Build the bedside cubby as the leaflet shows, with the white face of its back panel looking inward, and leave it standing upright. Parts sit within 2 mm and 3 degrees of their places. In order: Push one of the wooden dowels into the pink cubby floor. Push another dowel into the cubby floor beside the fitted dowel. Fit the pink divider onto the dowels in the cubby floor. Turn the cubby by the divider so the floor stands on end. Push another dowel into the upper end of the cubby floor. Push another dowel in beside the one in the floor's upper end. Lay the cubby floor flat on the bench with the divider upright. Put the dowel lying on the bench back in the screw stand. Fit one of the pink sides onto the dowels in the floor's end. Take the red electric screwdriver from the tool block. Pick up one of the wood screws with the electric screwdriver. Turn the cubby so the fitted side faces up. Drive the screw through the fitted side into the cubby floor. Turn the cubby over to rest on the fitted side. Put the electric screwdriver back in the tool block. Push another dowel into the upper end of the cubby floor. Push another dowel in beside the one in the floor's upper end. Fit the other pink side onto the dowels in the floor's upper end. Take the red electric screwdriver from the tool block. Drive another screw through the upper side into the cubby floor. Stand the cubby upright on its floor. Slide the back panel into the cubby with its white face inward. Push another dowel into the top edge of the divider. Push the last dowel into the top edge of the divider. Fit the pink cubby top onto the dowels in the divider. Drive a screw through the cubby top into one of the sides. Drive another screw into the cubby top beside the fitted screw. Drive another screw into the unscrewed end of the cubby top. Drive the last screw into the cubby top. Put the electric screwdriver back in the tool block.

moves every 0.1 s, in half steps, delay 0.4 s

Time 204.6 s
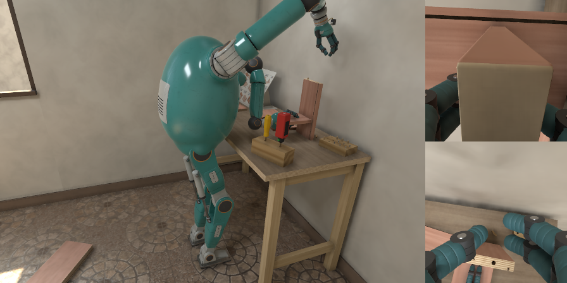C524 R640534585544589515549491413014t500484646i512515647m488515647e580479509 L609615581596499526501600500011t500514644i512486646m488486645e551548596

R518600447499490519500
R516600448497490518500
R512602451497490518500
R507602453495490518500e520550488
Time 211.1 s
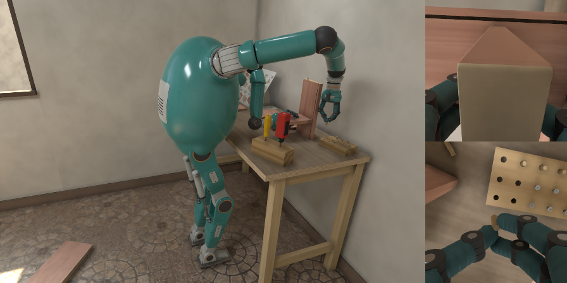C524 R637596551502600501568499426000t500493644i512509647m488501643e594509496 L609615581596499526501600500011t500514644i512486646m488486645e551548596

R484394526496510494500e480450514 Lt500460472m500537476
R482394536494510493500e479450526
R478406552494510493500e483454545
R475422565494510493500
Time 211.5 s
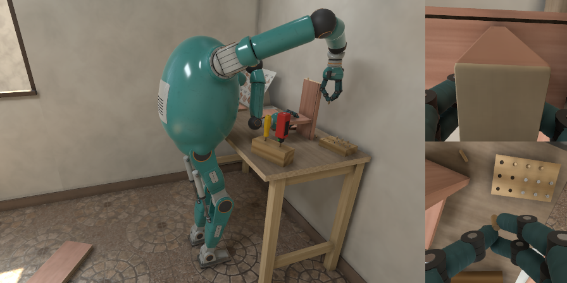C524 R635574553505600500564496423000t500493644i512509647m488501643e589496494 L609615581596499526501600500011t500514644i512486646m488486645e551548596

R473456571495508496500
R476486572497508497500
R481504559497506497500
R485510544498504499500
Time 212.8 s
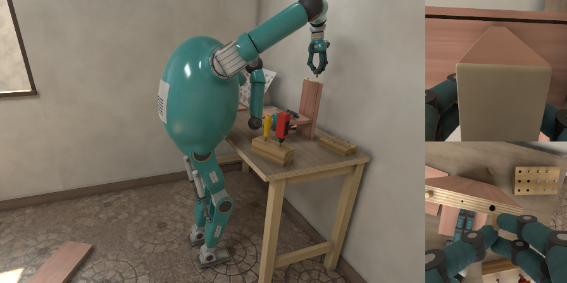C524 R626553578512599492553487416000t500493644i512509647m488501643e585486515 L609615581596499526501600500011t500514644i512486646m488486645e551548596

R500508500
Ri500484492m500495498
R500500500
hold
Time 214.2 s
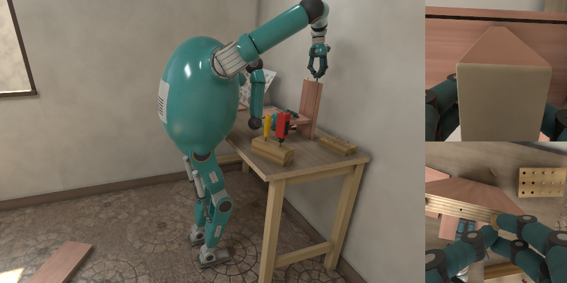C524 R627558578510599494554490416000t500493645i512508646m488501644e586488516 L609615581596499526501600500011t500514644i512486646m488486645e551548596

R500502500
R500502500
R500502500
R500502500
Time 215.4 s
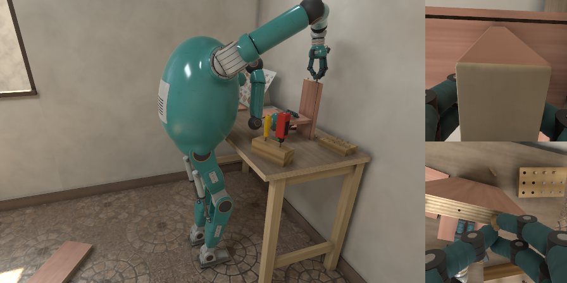C524 R627560578510599494554490416000t500493645i512508646m488501644e586488515 L609615581596499526501600500011t500514644i512486646m488486645e551548596

hold
R500504500t500507497i500488494m500496498
Rt500502499i500496498m500499499
Rt500499500i500501500m500501500
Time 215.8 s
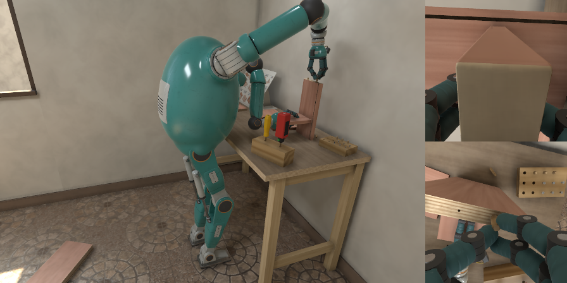C524 R627560578510599494554490416000t500493645i512509646m488501644e586488515 L609615581596499526501600500011t500514644i512486646m488486645e551548596

Rt500498500i500502500m500502500
Rt500497500i500503500m500503500
Rt500496500i500504500m500504500
Rt500493500i500505500m500509502
Ri500503500m500509502
Ri500501500m500508502
hold
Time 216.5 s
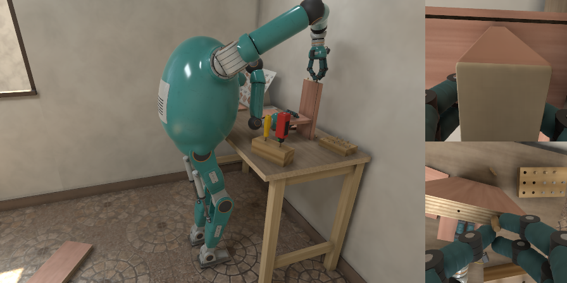C524 R627560578510599494554490416002t500489645i512512647m488504644e587489515 L609615581596499526501600500011t500514644i512486646m488486645e551548596

Rt500500501m500503501
hold
hold
hold
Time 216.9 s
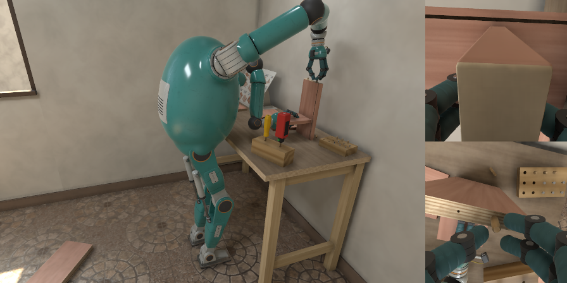C524 R627560578510599494554490416013t500484645i512515647m488513646e587489515 L609615581596499526501600500011t500514644i512486646m488486645e551548596

hold
R500482500501500503500
R503468499503500503500
R511476494503500508500
R517492489506500511500
R517500489506500513500
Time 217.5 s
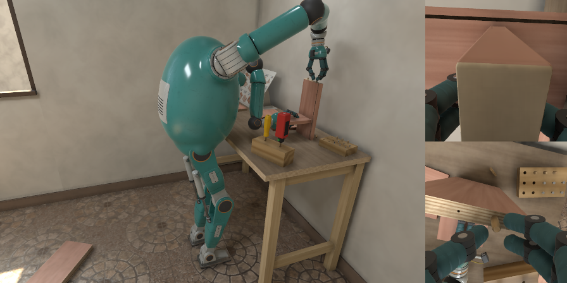C524 R627560578510599494554490416014t500484646i512515647m488515646e587488515 L609615581596499526501600500011t500514644i512486646m488486645e551548596

R514500491505500510500
R507508494
R503514499
R500516500500500500500
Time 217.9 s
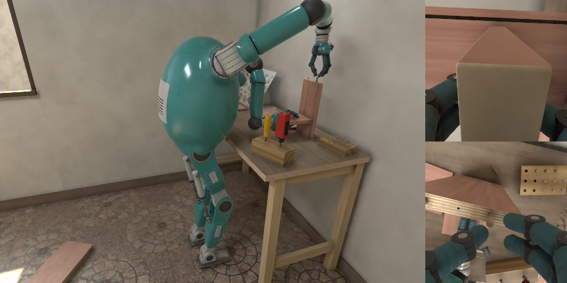C524 R630556576502600498554497416014t500484646i512515647m488515646e588490514 L609615581596499526501600500011t500514644i512486646m488486645e551548596

R500522500
R501526498
R501530496t500498501
R501534496t500497501
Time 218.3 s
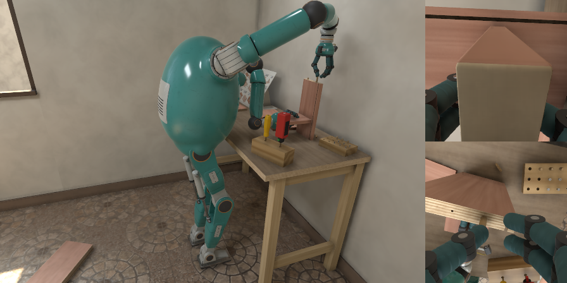C524 R630557576500600500554500416013t500485645i512515647m488515646e589492513 L609615581596499526501600500011t500514644i512486646m488486645e551548596

R504538495t500496502e503508503
R504540495t500495503
R503542493t500493504
Rt500492505
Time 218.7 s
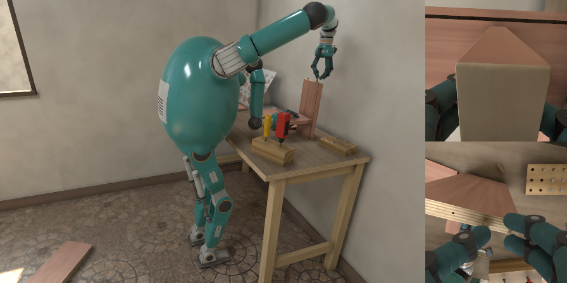C524 R630559576500600501554501416011t500487644i512515647m488515646e589493513 L609615581596499526501600500011t500514644i512486646m488486645e551548596

Rt500491505
R505536491t500490506
Rt500488506
Rt500488507
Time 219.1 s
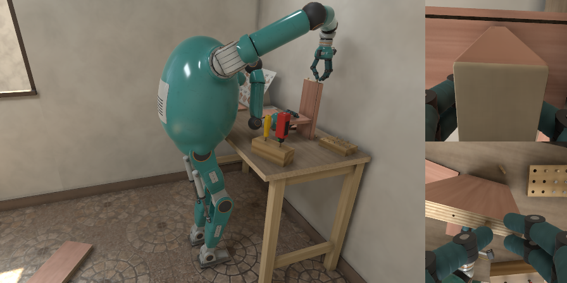C524 R630561577500600502554502416009t500489642i512515647m488515646e589493513 L609615581596499526501600500011t500514644i512486646m488486645e551548596

R504540491t500487507
R504546491t500486507
Rt500485507
Rt500484507
hold
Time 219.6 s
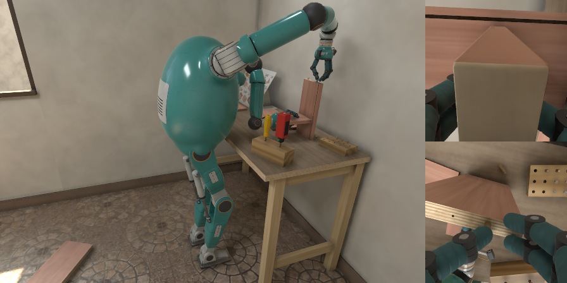C524 R630561577500600502554502416010t500488643i512515647m488515646e589493513 L609615581596499526501600500011t500514644i512486646m488486645e551548596

Rt500483507
R505540493t500482507
R502518494496500500500
R501494498497500501500
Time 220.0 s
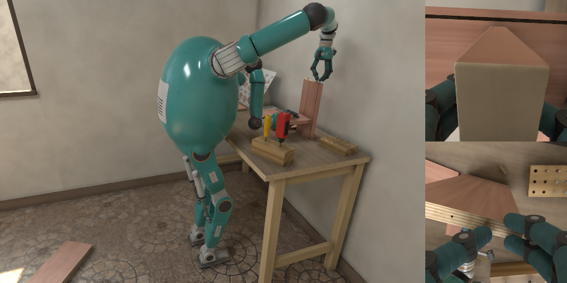C524 R630561576500600503554502416010t500487644i512515647m488515646e589494513 L609615581596499526501600500011t500514644i512486646m488486645e551548596

R495466502500500500500t500484505
R489438502501500498500t500493501
R477424493t500509497e476460489
R469432486500500500500t500513496e476460484 L502498501
R473446485t500511496 L518490505499500508500
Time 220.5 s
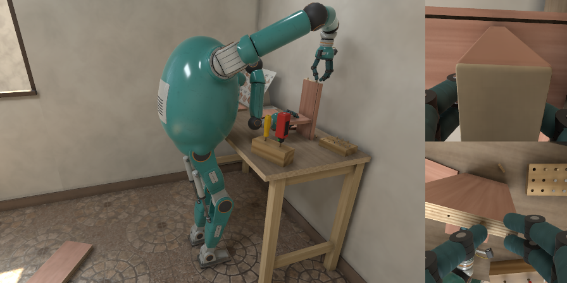C524 R630560576498600502554503416024t500474650i512515647m488515646e589493512 L609616581596499526501600500011t500514644i512486646m488486645e551548596

R480462490 L534478511496498516500
R491484495 L542466514495498519500
R498500499 L534458513492498521500
L508452507490490522500
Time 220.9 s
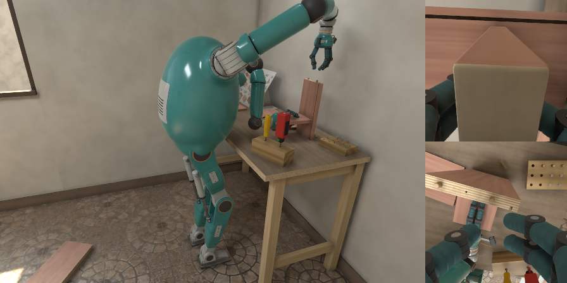C524 R625542574500600503554503416016t500481647i512515647m488515646e584485508 L610614581596502526498600500011t500514644i512486646m488486645e552545597

L480452501490482522500
L463468496490478522500
L456482498490474522500
L455490500488472521500
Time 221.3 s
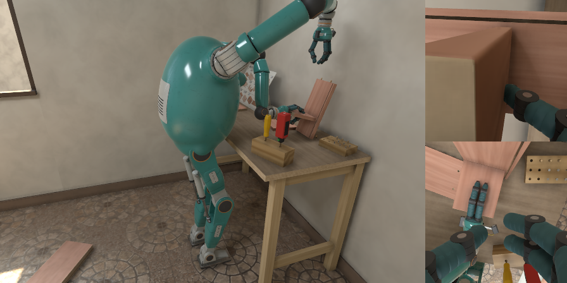C524 R623540573500600503554503416014t500483646i512515647m488515646e583483507 L617607584594517528484599495011t500513644i512485646m488485646e555529603

L457490501488472519500
L455494500488472519500
L455496500488470519500
L452498501487470517500
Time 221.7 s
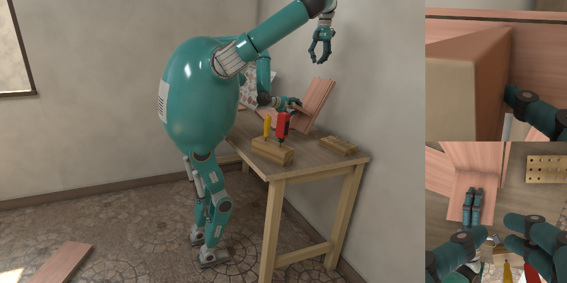C524 R623540573499600503554503416014t500483646i512515647m488515646e583484507 L609601584583537541467593482011t500513644i512485646m488485646e555520607

L452498501486470514500
L451502500485468511500t500462473i500538476m500538474
L451504500485468511500
L450504502485468511500
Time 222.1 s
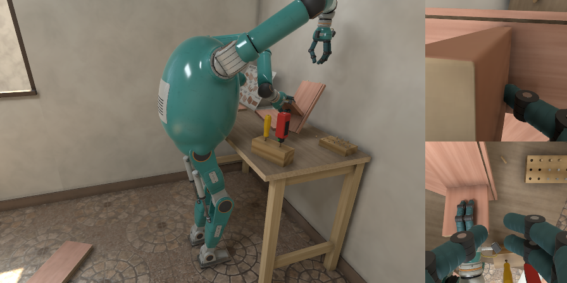C524 R623540573499600503554503416014t500483646i512515647m488515646e583484508 L597601584563556554458583462011t500513644i512485647m488485646e555519610

L450504502485468511500
L450506502483468511500
L451506500484470509500
L452508501482470508500
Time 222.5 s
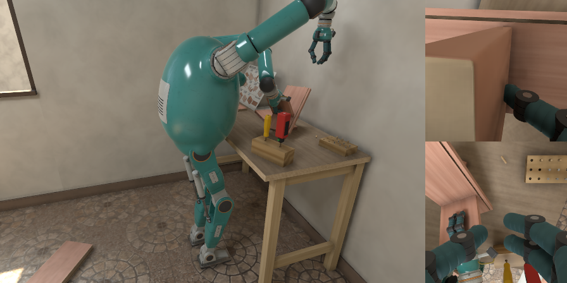C524 R623540573499600503554503416014t500483646i512515647m488515646e583484508 L586602585543569558462572442011t500513644i512485647m488485646e555521614

L452512503480470507500
L452516503478470507500
L454518504478472507500
L455518504477472504500
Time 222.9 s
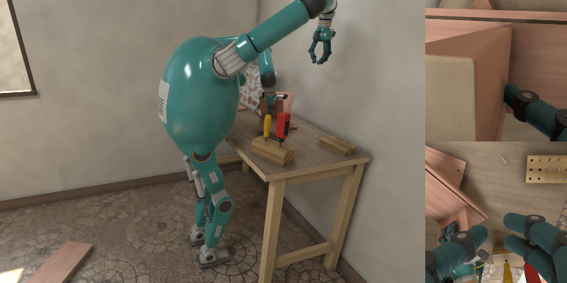C524 R623540573499600503554503416014t500483646i512515647m488515646e584484508 L575604585523581554472559424011t500513644i512485647m488485646e556523620

L455520504477472504500
L456522502477474504500
L460526504477476504500t500462474m500539474
L473536503481484504500
